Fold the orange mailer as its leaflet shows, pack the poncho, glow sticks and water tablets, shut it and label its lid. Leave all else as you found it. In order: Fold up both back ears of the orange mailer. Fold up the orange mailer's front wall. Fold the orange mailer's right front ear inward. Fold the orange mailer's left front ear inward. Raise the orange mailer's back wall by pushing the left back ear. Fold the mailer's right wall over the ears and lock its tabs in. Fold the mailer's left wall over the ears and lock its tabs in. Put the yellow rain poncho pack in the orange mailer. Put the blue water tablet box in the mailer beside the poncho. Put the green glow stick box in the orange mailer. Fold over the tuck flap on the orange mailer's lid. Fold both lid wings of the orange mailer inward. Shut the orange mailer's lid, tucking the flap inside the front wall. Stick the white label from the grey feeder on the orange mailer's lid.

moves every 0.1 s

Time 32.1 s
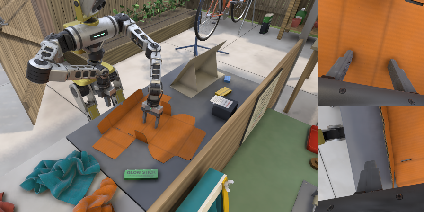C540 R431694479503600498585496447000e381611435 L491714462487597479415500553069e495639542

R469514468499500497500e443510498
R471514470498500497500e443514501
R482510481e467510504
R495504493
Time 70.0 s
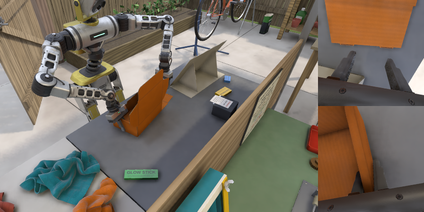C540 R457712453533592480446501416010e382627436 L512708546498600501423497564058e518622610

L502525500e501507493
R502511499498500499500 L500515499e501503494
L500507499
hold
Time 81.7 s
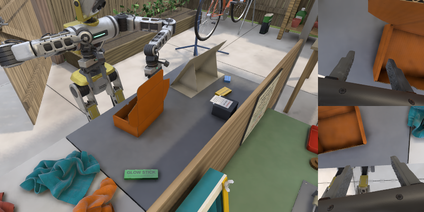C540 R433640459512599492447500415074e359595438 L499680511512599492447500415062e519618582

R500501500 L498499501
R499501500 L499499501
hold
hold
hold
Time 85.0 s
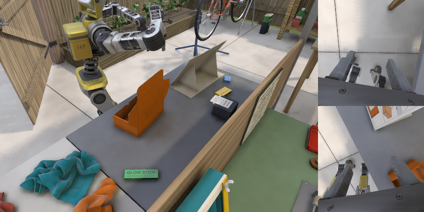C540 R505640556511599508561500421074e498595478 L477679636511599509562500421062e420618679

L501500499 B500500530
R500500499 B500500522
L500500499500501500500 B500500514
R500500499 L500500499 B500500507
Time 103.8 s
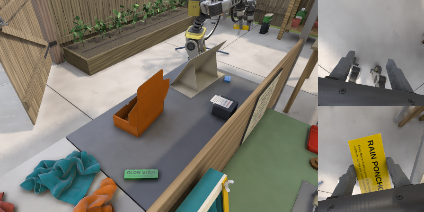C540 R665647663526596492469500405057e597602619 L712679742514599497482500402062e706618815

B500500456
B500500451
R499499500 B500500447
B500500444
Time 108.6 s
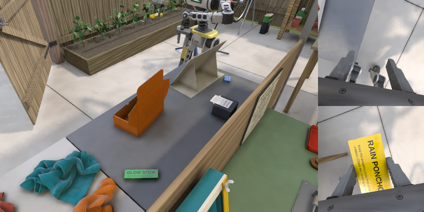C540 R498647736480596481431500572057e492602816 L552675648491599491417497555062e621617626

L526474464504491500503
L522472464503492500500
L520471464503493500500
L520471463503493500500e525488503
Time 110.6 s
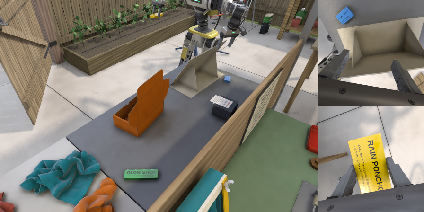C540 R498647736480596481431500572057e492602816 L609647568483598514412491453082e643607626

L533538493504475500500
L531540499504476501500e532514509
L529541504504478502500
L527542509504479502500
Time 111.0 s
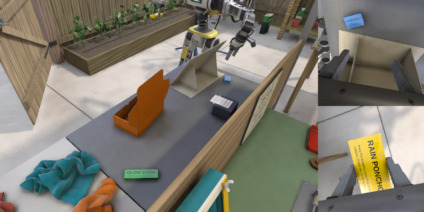C540 R498647736480596481431500572057e492602816 L622665569477596513434494425082e656614629

L525542511503480501500
L524542514503482501500
L522542516504482502500
L520543516504481502500
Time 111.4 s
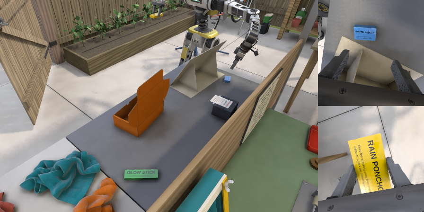C540 R498647736480596481431500572057e492602816 L633684575471595511459498409082e669618635

L516541515504482502500
L510526510502489501500
hold
L500500500500500500500
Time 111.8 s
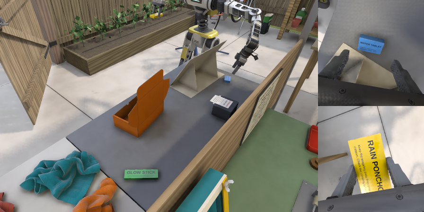C540 R498647736480596481431500572057e492602816 L636693578469595509471500404082e674618638

hold
L499502500
L497512501501500503500
L494524503502500505496
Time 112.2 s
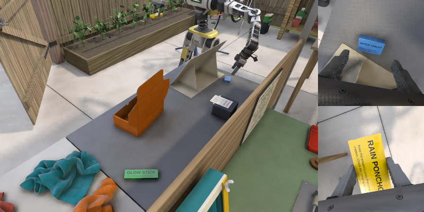C540 R498647736480596481431500572057e492602816 L635697578466593510471500404082e673619638

R500500500 L493530503502501506500
L493529503501501506500
L493524503501500505500
L493518503501500504500
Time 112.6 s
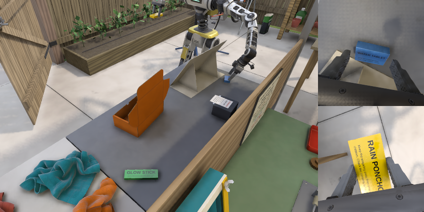C540 R498647736480596481431500572057e492602816 L632708580459590513471500404078e668624635

L493515502501500504500
L494513502501500503497
L496508501501500502500
hold
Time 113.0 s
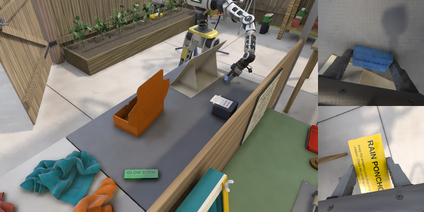C540 R498647736480596481431500572057e492602816 L630713580455588514471500404075e665628634

hold
L500500500500500500497
hold
L500500500500500500497
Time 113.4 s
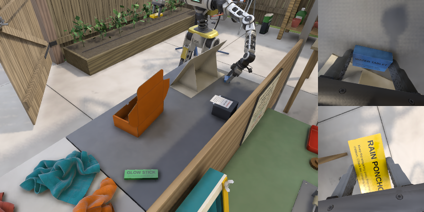C540 R498647736480596481431500572057e492602816 L630713580455588514471500404069e664628634

hold
L500500500500500500497
hold
L500500500500500500497
hold
L500499500500500500497
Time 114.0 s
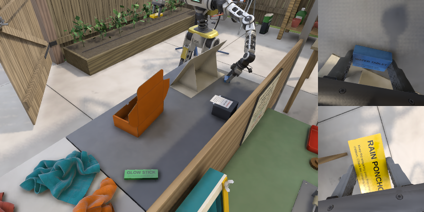C540 R498647736480596481431500572057e492602816 L630713580455588514471500404065e664628634

L500492500
L500486500500500500497
L500483500
L500484500
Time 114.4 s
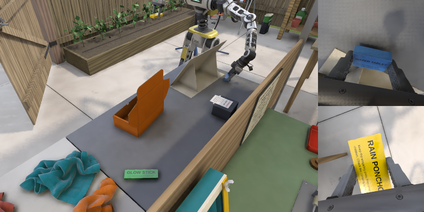C540 R498647736480596481431500572057e492602816 L630708580455588514471500404065e667625635

L500489500500500500497
hold
hold
hold
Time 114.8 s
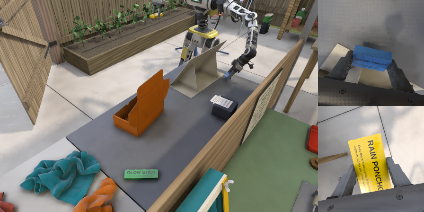C540 R498647736480596481431500572057e492602816 L630705580455588514471500404064e668624636

L500479496500503500500
L499457491499507500500
L498448488498508499500
L497450487499508499500e493488495
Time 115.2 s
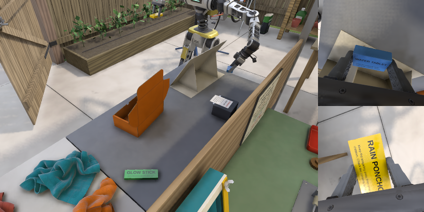C540 R498647736480596481431500572057e492602816 L629688577457589517462499408064e669621636

L495450487499508499500
L492450488498509499500
L490450491498509498500
L488450493499509498500
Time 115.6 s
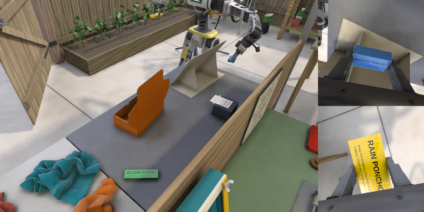C540 R498647736480596481431500572057e492602816 L626665572461590520450497414064e663616632

L485451497499510499500
L482453502498511499500
L478456510498512498500
L473460517499513498500
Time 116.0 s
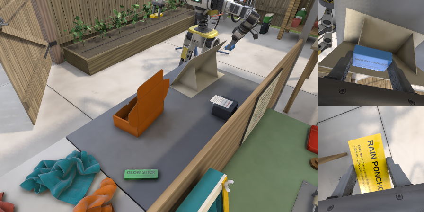C540 R498647736480596481431500572057e492602816 L619647573466591523437497422064e655610629

L470468524500513499500e497489501
L468477531501513499500
L468488537501512499500
L468496540501511500500
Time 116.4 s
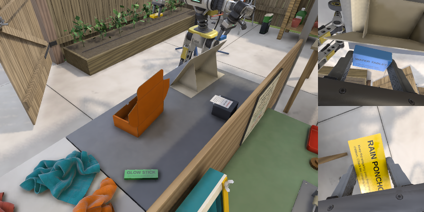C540 R498647736480596481431500572057e492602816 L603637589474592529422498437064e655607629

L469504542502510501500
L470509543503509501500
L471513542502508501500
L472517542502508501500e503503501
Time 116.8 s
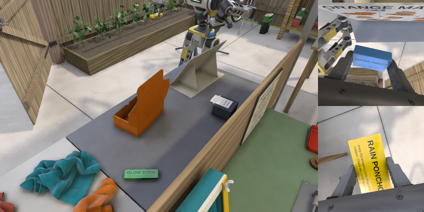C540 R498647736480596481431500572057e492602816 L592640605478591534415499447064e658610630

L473519542503507501500e500501500
L474521542503506501500
L474522541502505501500
L474522541502505501500
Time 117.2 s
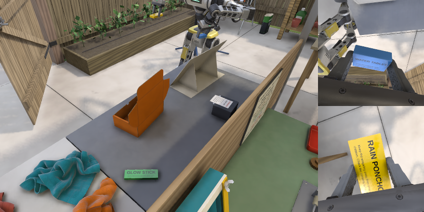C540 R498647736480596481431500572057e492602816 L579650626481590539410500457064e657611630

L475522541502505501500
L475522541502504501500
L474521541502503501500
L473518540502502501500
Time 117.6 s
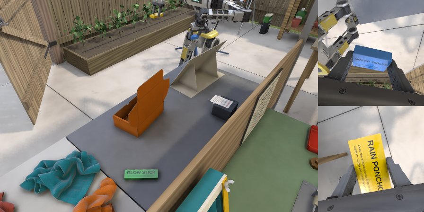C540 R498647736480596481431500572057e492602816 L568659644483589543407500462064e650614628

L471512540
L471506537e473500495
L482501523e482498497
L494500508e495499499
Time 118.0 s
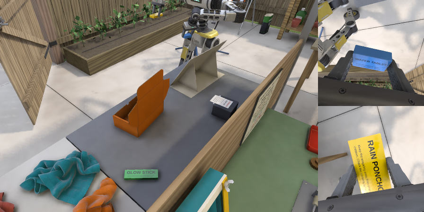C540 R498647736480596481431500572057e492601816 L559662657483589543407500463064e640614626

L500500500e501500500
Le502500500
hold
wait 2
L500499499
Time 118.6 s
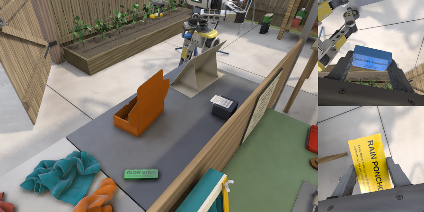C540 R498647736480596481431500572057e492601816 L559662657483588543407500462064e640614626

hold
hold
hold
B500500497
B500500489
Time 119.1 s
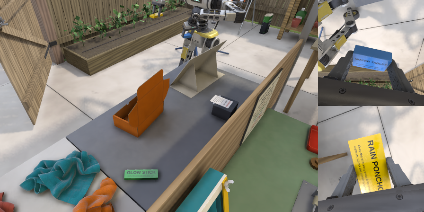C540 R498647736480596481431500572057e492601816 L558661656483588543407500463064e640614625

L500500500 B500500478
B500500468
B500500458
B500500448
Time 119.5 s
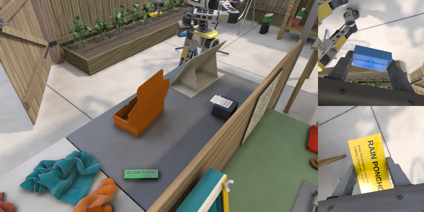C540 R498647748478596483439500580057e498601826 L548661662488588545404500473064e628614623

R500500501 L499500500 B500500440
L499500501 B500500433
B500500428
B500500425
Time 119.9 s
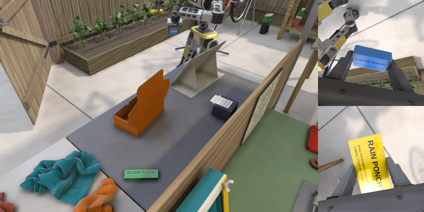C540 R499647767475596487455500589057e516602846 L533661674496588547400500491064e602614620

B500500423
B500500422
L500500500 B500500423
B500500427
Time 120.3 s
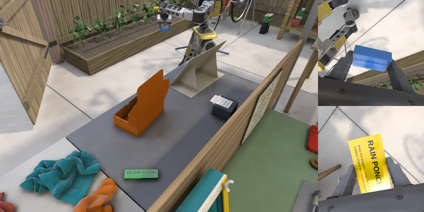C540 R507647794473596494480500598057e541602864 L516661695509588546402500518064e571614624

B500500431
B500500437
B500500445
B500500454
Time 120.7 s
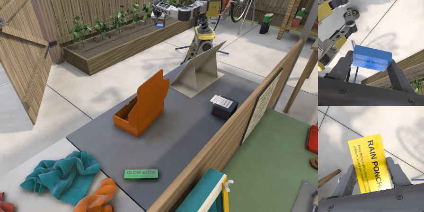C540 R517647811472596499498500600057e565602874 L507661712517588543407500536064e548614633

L500500499 B500500463
B500500473
L500500499501500500500 B500500484
R499500499
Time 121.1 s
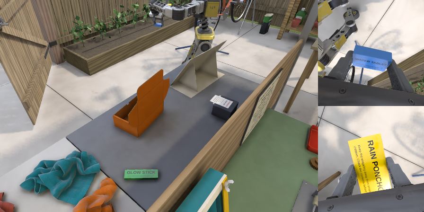C540 R522647817472596501505500600057e576602877 L505661719520588543409500542064e538615638

L500500499
hold
hold
hold
B501500501
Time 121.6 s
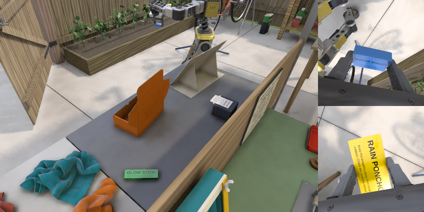C540 R522647817472596501505500600057e576601876 L505661718520588543409500542064e538615638

B504500503
B508500505
B512500508
B516500510
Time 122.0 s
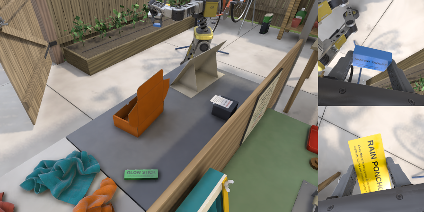C540 R516647815472596501503500600057e570601876 L502661717519588543409500540064e537615637

B519500513
B523500516
B526501518
B530501520
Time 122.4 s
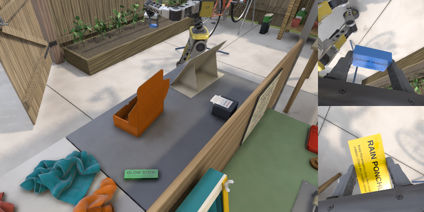C540 R503647811472596499498500600057e555601875 L493661712517588544407500536064e532615635

B533501522
B537501525
B540501527
R499500499 L500500499 B543501529
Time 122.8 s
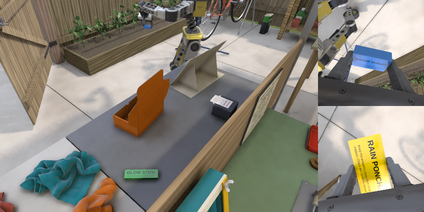C540 R481647804472596497490500600057e530601872 L479661704513588545404500528064e525615630

B546501531
B549501534
B551502536
B554502537
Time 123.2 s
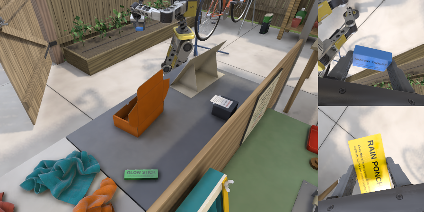C540 R454647792473596494480500598057e496601864 L463661692508588546402500518064e517615624

B557502538
B559502540
B561503542
B564503544
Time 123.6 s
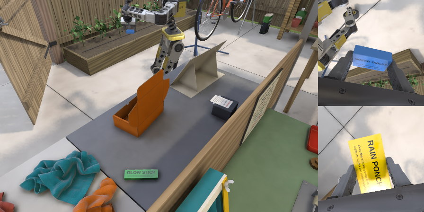C540 R424647773474596491468500595057e457601851 L445661676502588547400500506064e507615615

B566503545
B567502546
B568503547
B570503548
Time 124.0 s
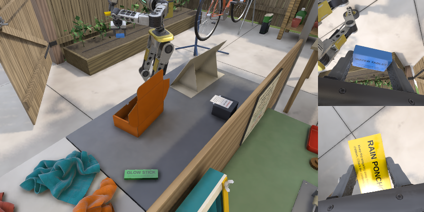C540 R392647748475596487455500589057e414601830 L427661654496588547400500491064e497615603

B572503548
B573503549
B573504550
B574504551
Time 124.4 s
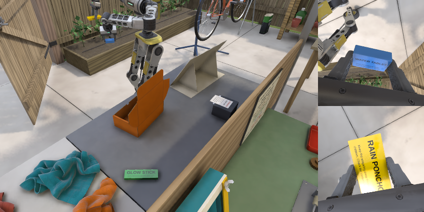C540 R362647716478596484442500581057e372601800 L411661629489588546403500476064e488615589

B575503551
B575503551
B575504551
B575504552
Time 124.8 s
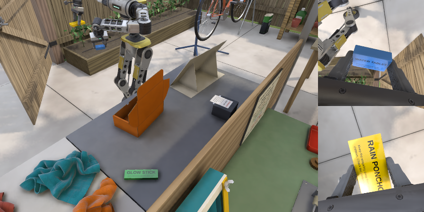C540 R337647678481596480430500571057e334601764 L399661600482588543408500461064e482615573

B575504552
B574503551
B574503550
B573503549
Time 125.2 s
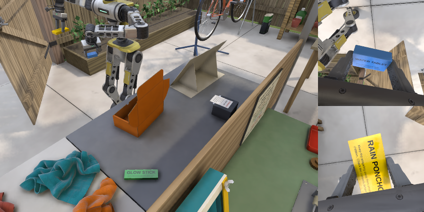C540 R319647638484596478419500559057e302601721 L392661570475588540415500447064e478615556

B572503549
B571503549
B570503548
B568503546
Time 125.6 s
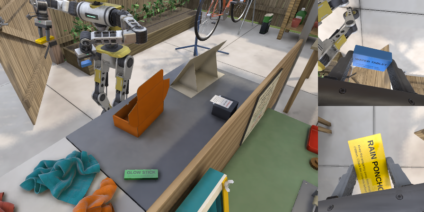C540 R307648597487596476411500546057e278601677 L390661541469588536424500435064e477615540

B566503545
B565503544
B563503543
B560502541
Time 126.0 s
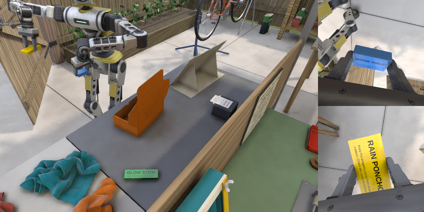C540 R302648559491596474406500534057e262601634 L391661515465588532433500426064e478615525

B558502540
B556502538
B553502536
B550501534
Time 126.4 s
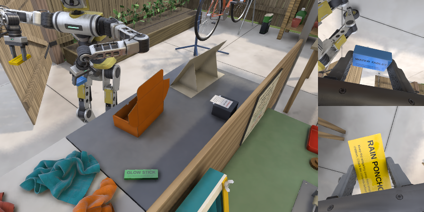C540 R301648530493596473403500524057e253601595 L395662495462588528441500419064e480615513

B547501533
B545501531
B542501528
B538501526
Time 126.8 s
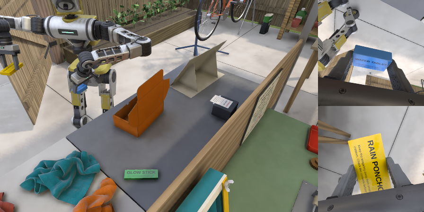C540 R304648501496596473401500514057e249601563 L400662475459588524450500413064e483615503

B535501524
B532501522
B528501519
B524500516
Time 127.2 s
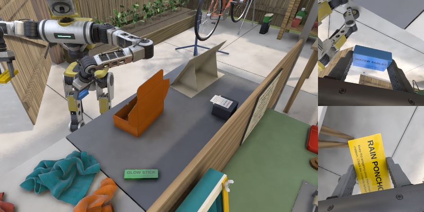C540 R307648483498596473400500508057e249601540 L405662464458588521456500410064e486615496

B521500514
R499500501 L499500500 B518500512
B514500510
B510500507
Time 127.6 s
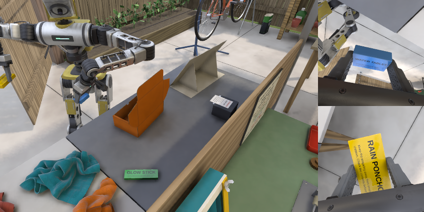C540 R309648473499596472400500504057e249601528 L408662457457588519459500409064e488615492

B506500504
R500499501
hold
hold
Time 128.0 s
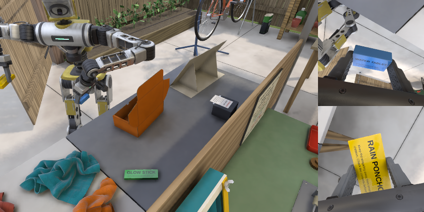C540 R309647472499596472400500504057e249601525 L408662457457588519459500409064e488615491

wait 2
B500500501
B500500505
B500500512
B501500519
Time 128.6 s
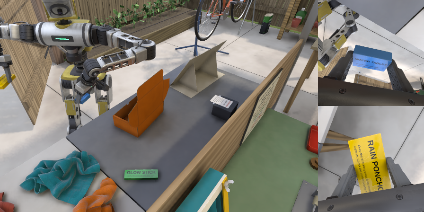C540 R311647471500596472400500502057e249601523 L410662457457588518461500408064e489615493

B501500525
B501500532
R501500500 B501500538
L501500501 B501500544
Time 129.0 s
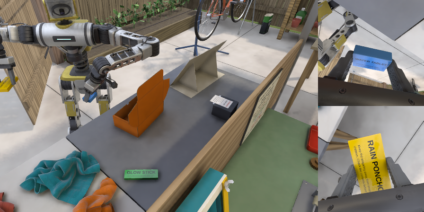C540 R317647466502596472400500494057e253601511 L417662460455588515468500405064e494615504

B502500549
B502500554
B502500559
B502500564
